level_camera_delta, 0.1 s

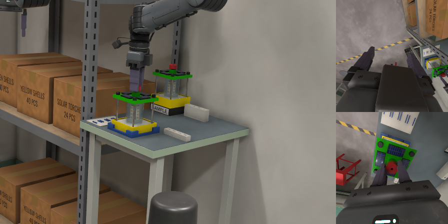R -76 404 1842, 0 100 0, 31 0 95, 31. L -532 266 1931, 0 100 0, 97 0 24, 94. Base. Camera 1339, 2 25 97, 100 -8 0

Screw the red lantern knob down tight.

R499500500500553500484 L500500500 B500500500
